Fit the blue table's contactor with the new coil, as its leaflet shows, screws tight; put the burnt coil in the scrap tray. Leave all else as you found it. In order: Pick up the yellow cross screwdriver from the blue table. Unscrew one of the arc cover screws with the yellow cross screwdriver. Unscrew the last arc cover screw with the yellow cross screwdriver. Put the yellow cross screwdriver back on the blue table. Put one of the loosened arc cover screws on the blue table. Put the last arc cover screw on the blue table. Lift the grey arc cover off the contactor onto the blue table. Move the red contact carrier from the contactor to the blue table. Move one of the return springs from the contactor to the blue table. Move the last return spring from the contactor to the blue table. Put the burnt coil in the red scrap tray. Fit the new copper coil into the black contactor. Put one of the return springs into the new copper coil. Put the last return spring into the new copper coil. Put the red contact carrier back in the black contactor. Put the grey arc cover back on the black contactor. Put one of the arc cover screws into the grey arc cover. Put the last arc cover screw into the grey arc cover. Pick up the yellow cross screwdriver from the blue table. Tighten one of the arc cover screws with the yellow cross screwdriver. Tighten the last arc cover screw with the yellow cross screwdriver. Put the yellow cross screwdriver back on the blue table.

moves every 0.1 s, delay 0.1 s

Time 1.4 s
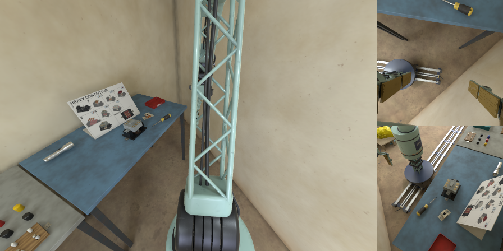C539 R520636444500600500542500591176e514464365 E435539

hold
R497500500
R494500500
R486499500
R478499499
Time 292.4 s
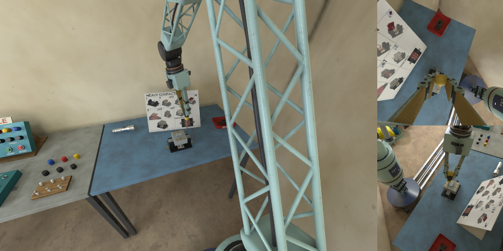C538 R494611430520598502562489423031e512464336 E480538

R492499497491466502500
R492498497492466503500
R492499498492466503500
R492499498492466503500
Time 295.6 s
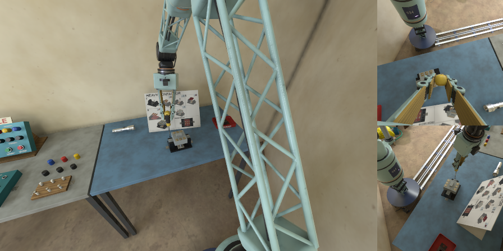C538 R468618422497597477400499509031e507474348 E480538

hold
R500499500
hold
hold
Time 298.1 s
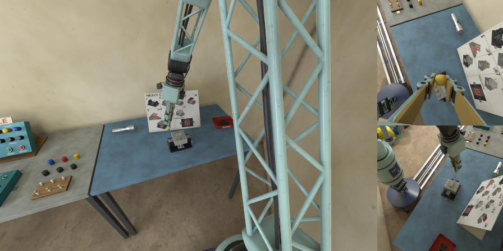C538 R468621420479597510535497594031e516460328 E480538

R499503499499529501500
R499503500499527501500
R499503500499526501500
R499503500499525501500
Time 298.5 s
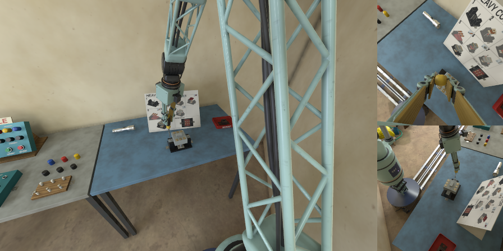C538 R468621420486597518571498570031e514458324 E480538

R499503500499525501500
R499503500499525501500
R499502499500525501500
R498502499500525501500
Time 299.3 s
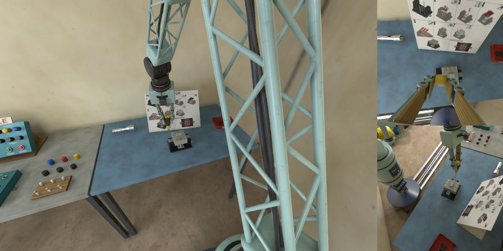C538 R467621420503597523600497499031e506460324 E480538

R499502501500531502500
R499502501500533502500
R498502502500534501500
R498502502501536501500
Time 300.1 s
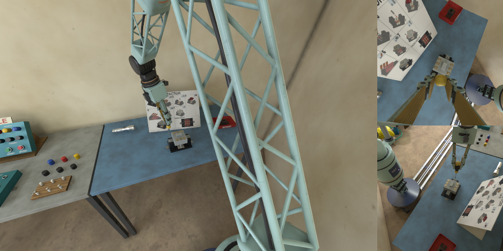C538 R466621421522597507544496410031e496469335 E480538

R502502502502547500500
R502502502502549500500
R501502501502545500500
R502502500502539500500
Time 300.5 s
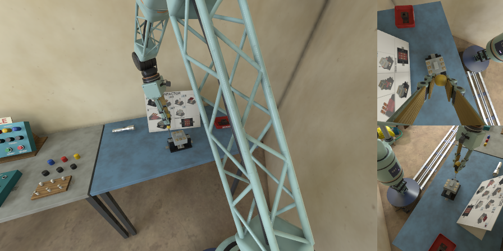C538 R466621422522597491472497404031e496474344 E480538

R501502499502530500500
R500502499501521499500
R499502500501511499500
hold
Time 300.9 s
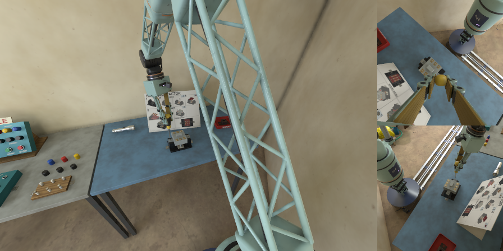C538 R467621422517597484436498423031e497476347 E480538

hold
hold
R500499499500493501500
R500496498501485501500
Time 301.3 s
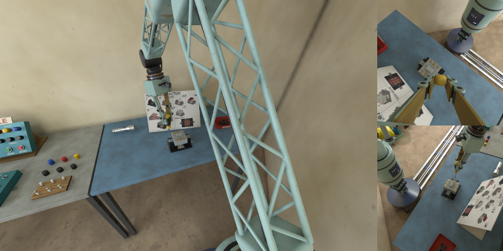C538 R467621422517597484439498421031e497475346 E480538

R499495496501476500500
R499496496500467500500
R500499497500459499500
R501498498500453500500
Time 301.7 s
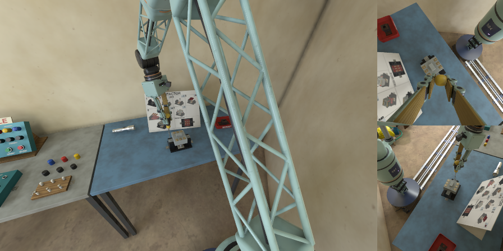C538 R467620420521597492474498403031e496471340 E480538

R501498498501452500500
R502499499501453500500
R501499498500455500500
R502499499500458500500
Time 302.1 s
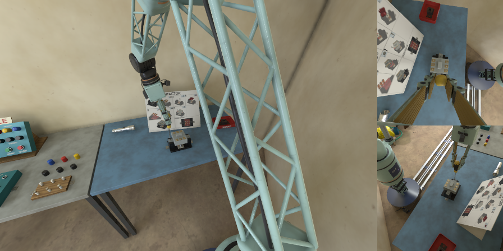C538 R467620420521597511553498415031e498465330 E480538

R502499500500460501500
R502499500500462501500
R501499500500465500500
R501499500500467500500
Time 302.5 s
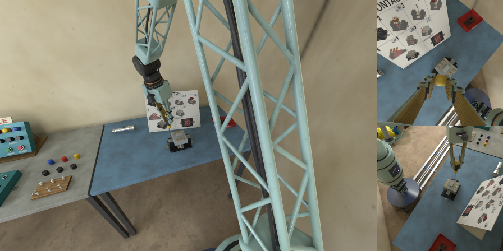C538 R468620420512597520588499453031e503461324 E480538

R501499500499468500500
R501500501499470501500
R501500501500472501500
R501499500500473500500
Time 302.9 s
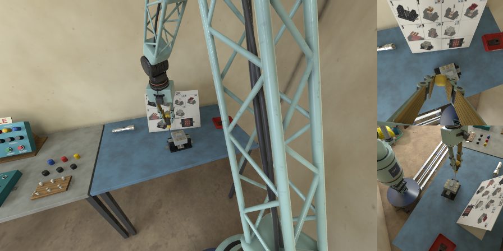C538 R468620420502597523600498500031e508459322 E480538

R501499500500474500500
R501500501499475500500
R500500501500475501500
R500500501500475501500
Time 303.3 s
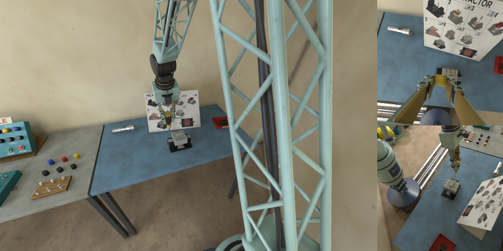C538 R468620420493597522592498539031e512458323 E480538

R501500500500475500500
R501500501499475500500
R501500501499474500500
R500500502500473500500
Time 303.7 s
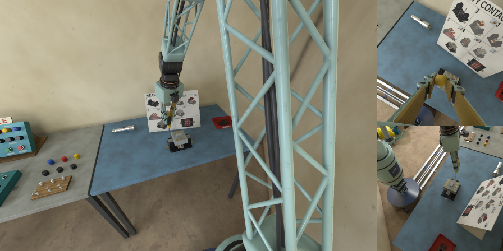C538 R469619420485597517571498571031e515458325 E480538

R500500502500473501500
R500500501500471501500
R500500502500469500500
R500500502500468500500
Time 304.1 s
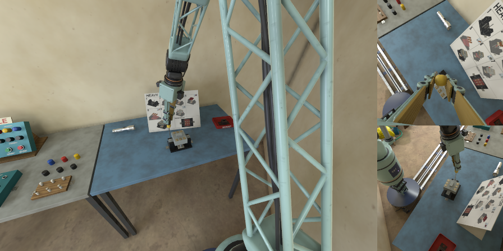C538 R469620421479597509533498594031e516460330 E480538

R500500502500465500500
R499500502500463501500
R499500501499462500500
R499501501499460500500
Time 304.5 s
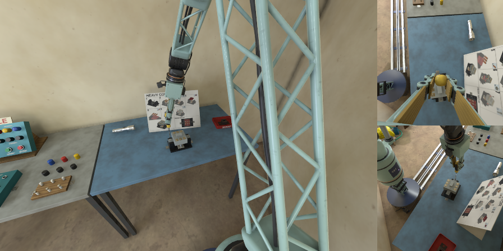C538 R468619422477597497479498598031e516464337 E480538

R498500501500460500500
R499500500500462500500
R500501499500469500500
R501503500500479500500
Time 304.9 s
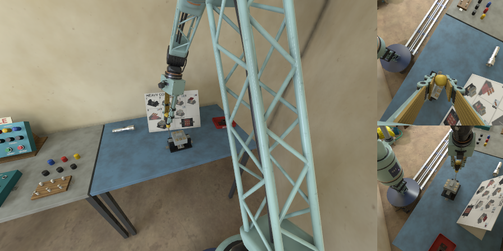C538 R468619422483597485428498569031e513469344 E480538

R500503500500488500500
R500504499
R501504498500504500500
R502503499500511500500
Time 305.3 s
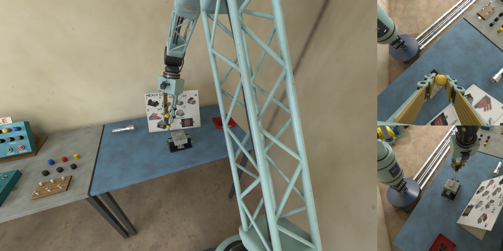C538 R468621422485597482420499560031e512470345 E480538

R502502498500520500500
R501502498500530499500
R501502497500536499500
R500502498499540499500
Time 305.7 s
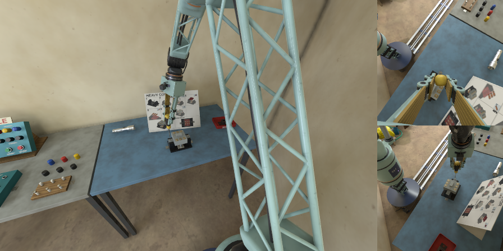C538 R469621421479597490445497583031e515466340 E480538

R499502499498541499500
R499502499498539499500
R499502499499537500500
R499502499499535500500
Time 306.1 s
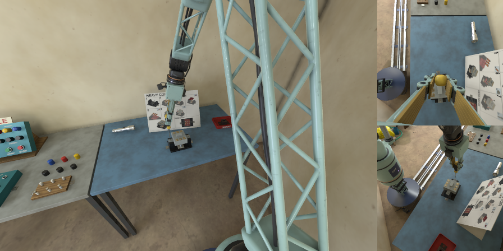C538 R469621420477597504503497600031e517461332 E480538

R499502500498533500500
R499502500498530500500
R499502500499529501500
R499502499499528501500
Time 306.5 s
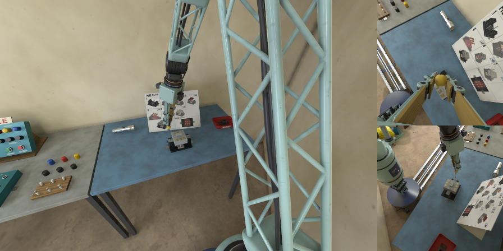C538 R468621420482597515555497583031e515459327 E480538

R499502500499526500500
R499502500499525501500
R499502500499525501500
R499502500499525501500
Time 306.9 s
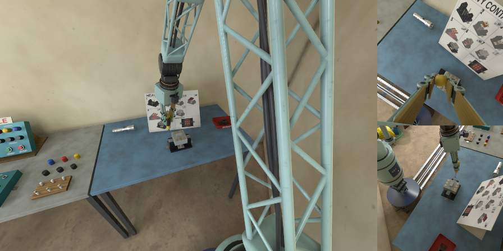C538 R468621420488597520581498559031e512458324 E480538

R499502500499525501500
R499502500500525501500
R499502500500525501500
R498502501500526501500
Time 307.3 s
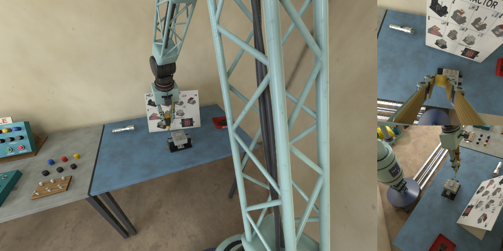C538 R467621420497597523597498524031e509459323 E480538

R499502501500527501500
R499502501500528502500
R499502501500529502500
R498502501500531501500
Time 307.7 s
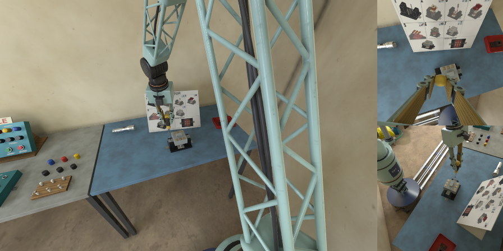C538 R467621420506597522598498482031e504461325 E480538

R498502502500533501500
R499502502501535501500
R500502502501538502500
R500502503501540502500
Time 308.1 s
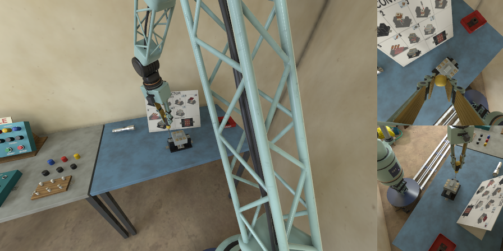C538 R466621420517597516576497435031e498465330 E480538

R500502503501542501500
R501502502502545501500
R502502502502546500500
R502502502502547500500
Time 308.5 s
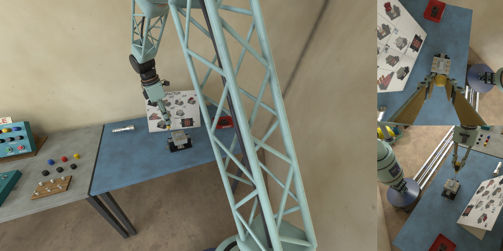C538 R466621421523597502518497402031e495471339 E480538

R502502502502547500500
R502502500502542500500
R501502500502535499500
R499502499502525499500
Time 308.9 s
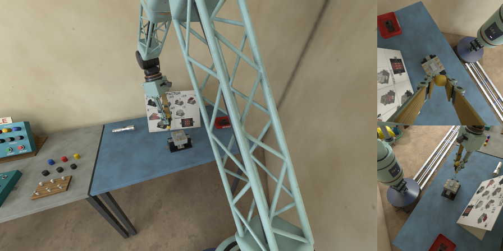C538 R467621422519597487453497412031e497475345 E480538

R499502499501516499500
R500502500501508500500
hold
hold
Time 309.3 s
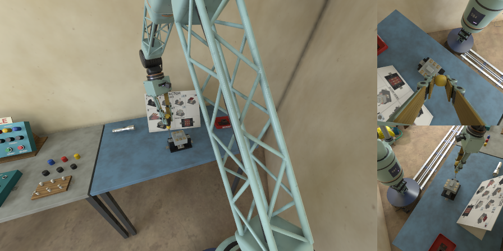C538 R467621422517597484435499424031e497475346 E480538

R500502500
R500501500500497500500
R500499499500492500500
R500496497501484500500
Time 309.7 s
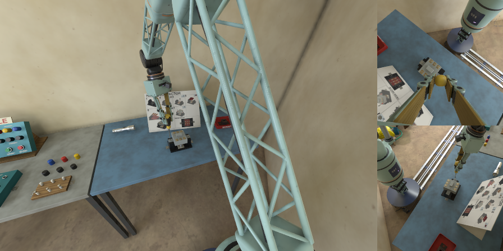C538 R467621422517597484437498422031e497475346 E480538

R499495496501474500500
R500496497500465500500
R500499499500457500500
R501498498500453500500
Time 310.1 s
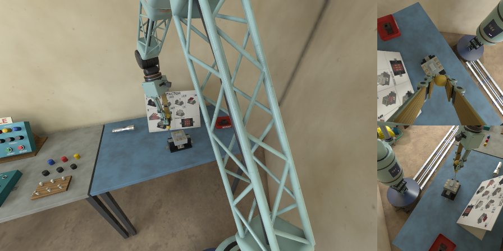C538 R467620420521598494478499403031e496471339 E480538

R501498498501453500500
R502499499501454500500
R501499499500456500500
R501499500500458500500
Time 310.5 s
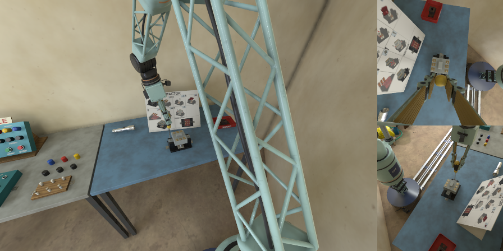C538 R467620420520597512555499417031e499465330 E480538

R501499500500461500500
R502499500500463500500
R502499500500465500500
R501499500500467501500
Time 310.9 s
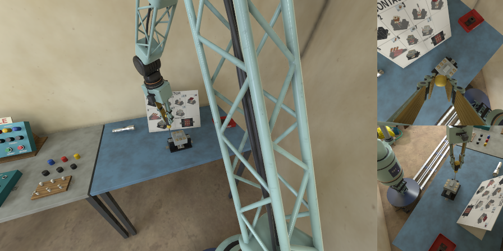C538 R468620420512597520589498455031e504461325 E480538

R500499500500469501500
R501500501499471500500
R501500501499472500500
R500499501500473500500
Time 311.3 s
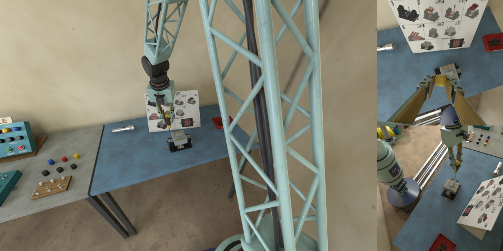C538 R468620420501597523600498501031e508459323 E480538

R501499500500474501500
R501500500500474500500
R501500501500475500500
R500500501500475500500
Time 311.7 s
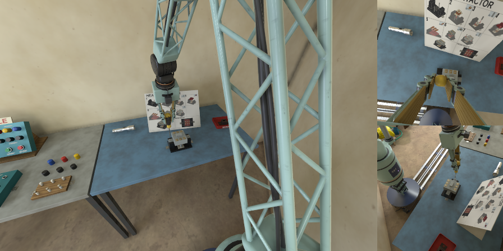C538 R468620420493597522591498540031e512458323 E480538

R500500501499474501500
R500500501499474501500
R501500501500474500500
R500500501500473500500
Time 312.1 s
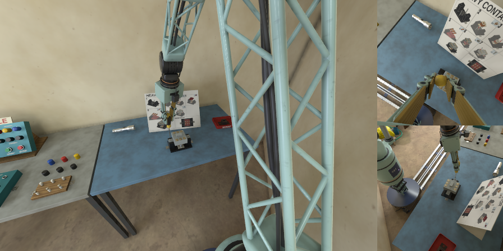C538 R468620421485597516569499572031e515459326 E480538

R500500502500472500500
R500500501500471500500
R500500501500469501500
R500499502500467500500
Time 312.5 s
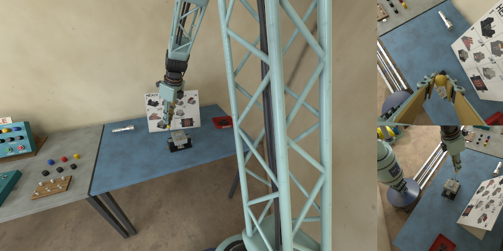C538 R468620421479597509531498595031e516461330 E480538

R500500502499465500500
R499500501499463500500
R499501501500461500500
R498501501500460501500
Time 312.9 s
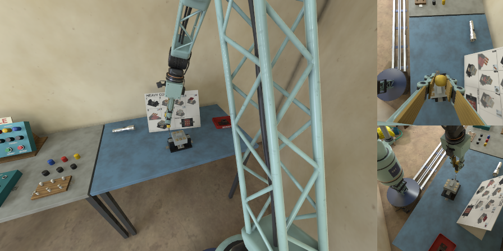C538 R468620422478598496476499597031e515465338 E480538

R499500500500461500500
R500501500500463500500
R500501499500471500500
R501502500500480500500
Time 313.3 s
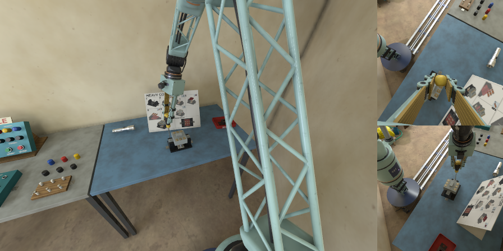C538 R468620422484597484424498565031e513469344 E480538

R501503499500490500500
R501504499
R501504499500505500500
R501502499500512500500
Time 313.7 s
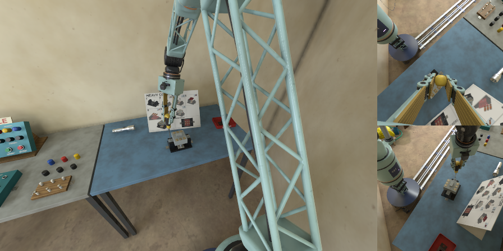C538 R468621421485597483419498559031e512470345 E480538

R501502499500522500500
R501502498500532499500
R500502498499537499500
R500502498499540499500
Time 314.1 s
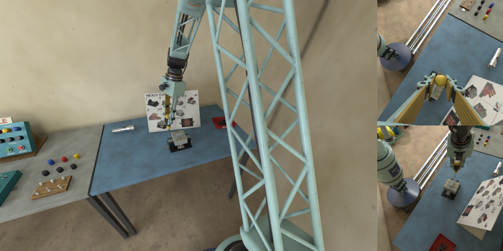C538 R468621421479597490447497585031e515466340 E480538

R499502499499541499500
R499502499499539499500
R499502500498536500500
R499502500498534500500
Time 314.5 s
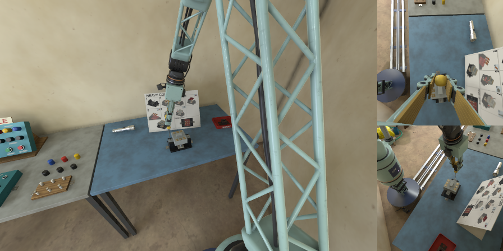C538 R468621420478597504506497600031e516461332 E480538

R499502499498532500500
R498502499499530500500
R499502500499528500500
R499502500499527501500
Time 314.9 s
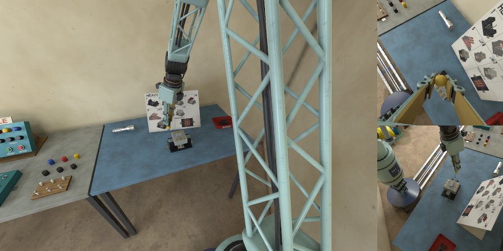C538 R468621420482597514552497585031e515459327 E480538

R500502501498527501500
R500502500499526501500
R499502500499525501500
R499502500500525501500
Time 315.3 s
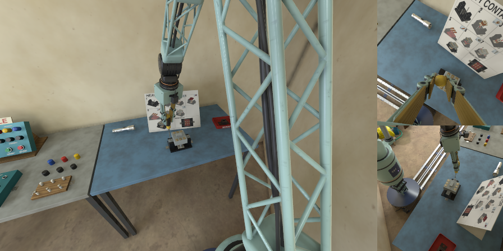C538 R468621420489597520582498557031e512459324 E480538

R499502500500525501500
R499502500500525501500
R499502500499525501500
R499502501499526501500
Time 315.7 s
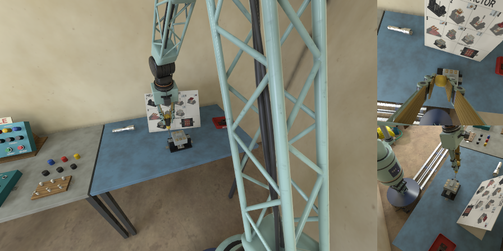C538 R467621420498597523598497521031e508459323 E480538

R499502501500526501500
R499502501500528501500
R499502501500530502500
R499502501500531502500
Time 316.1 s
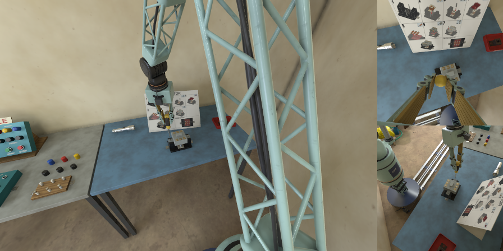C538 R467621420508597522598497478031e503461325 E480538

R499502502500533502500
R499502502501536501500
R499502502501538501500
R500502502502539501500
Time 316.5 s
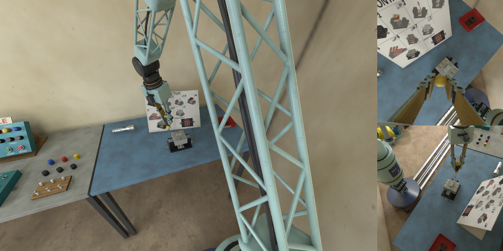C538 R466621421519597513567497426031e498465331 E480538

R501502502502542502500
R502502502502545502500
R502502503502546501500
R502502502502547500500
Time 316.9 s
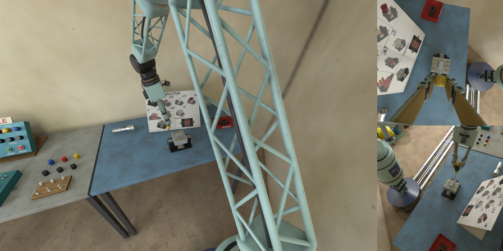C538 R467621421522597501515497401031e496471339 E480538

R502502501502546499500
R502502500502541500500
R501502499502533500500
R500502499501523499500
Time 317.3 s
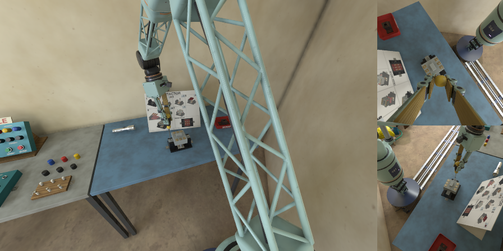C538 R467621422518597487451497413031e497474345 E480538

R499502499501514499500
hold
R500502500500501500500
hold
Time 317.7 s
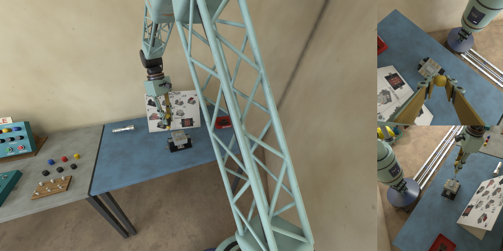C538 R467621421516597485435499424031e498475346 E480538

hold
R500499498501492500500
R500496497501484501500
R500495497500474500500
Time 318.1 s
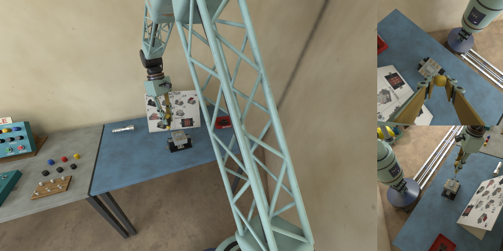C538 R467621421517598487442499419031e497473344 E480538

R500497498499465500500
R500498498500458500500
R501498498501454500500
R502499499501454500500
